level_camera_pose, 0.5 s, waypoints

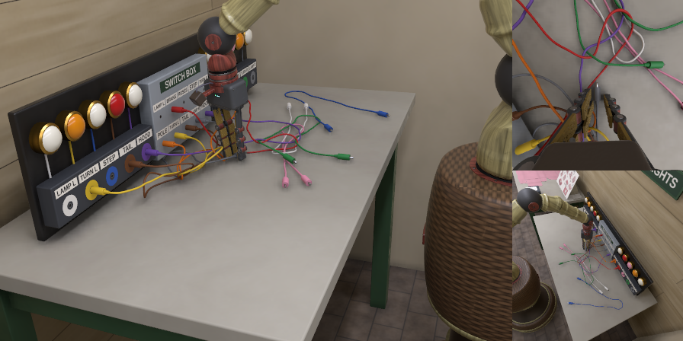R -71 507 1232, 8 99 11, 72 2 -69, 25. Base. Camera 1331, -2 42 91, 100 4 0
R482627558508599511572502431025 B500500500

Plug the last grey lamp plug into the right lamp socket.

R482628558509599511572501430007
